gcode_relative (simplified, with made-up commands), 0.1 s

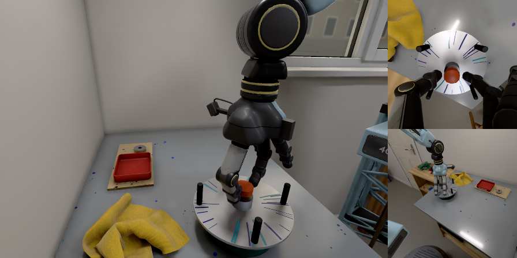R 575 -146 107, 0 1 -100, -97 -24 0, 48, tips 0 -37 176, 30 125 157, 0 34 178, -30 125 157. Camera 836 87 361, -47 -79 -38, -87 50 3

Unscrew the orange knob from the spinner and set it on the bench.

G91 G1 X0.2 Y0.3 Z0.3 A0.0 B0.0 C0.0 S38.3
